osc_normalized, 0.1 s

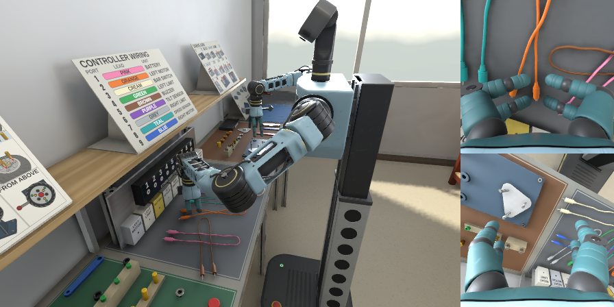R 335 -327 178, 0 0 -100, -39 92 0, 112, tips 19 -66 131, 19 66 131, -19 66 131, -19 -66 131. L 475 211 29, 1 1 -100, -53 85 0, 18, tips 19 18 108, 19 -16 107, -19 -16 107, -19 16 107. Base. Camera 94 920 660, 27 -86 -44, -96 -28 -4

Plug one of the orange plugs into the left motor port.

[0.000, 0.000, 0.000, 0.000, 0.000, 0.000, -1.00, 0.000, 0.000, 0.000, 0.000, 0.000, 0.000, 0.000, 0.000, 0.000, 0.000, 0.000, 0.000, -0.002, 0.000, -0.046, 0.008, -0.013, -0.003, 0.77, 0.000, 0.021, 0.014, 0.000, -0.029, 0.018, 0.000, -0.029, 0.018, 0.000, 0.035, 0.018, 0.000, 0.000, 0.000]
